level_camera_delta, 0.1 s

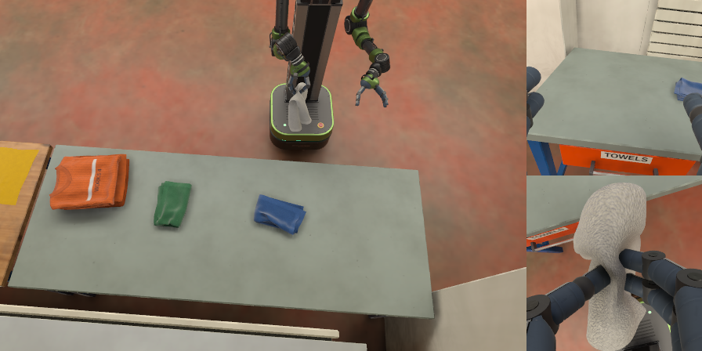R 189 1436 1073, 0 90 -44, -97 11 23, 5, tips 0 -10 142, 12 12 146, -12 12 146. L 549 1477 1042, -1 14 -99, -100 0 1, 121, tips 0 70 146, 12 -68 147, -12 -68 147. Base. Camera 2599, 1 91 40, 100 -2 0

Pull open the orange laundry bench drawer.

R499500500500500500496t500518491i500482492m500482492 L499500500500500500499t500500500i500500500m500500500 B508532485
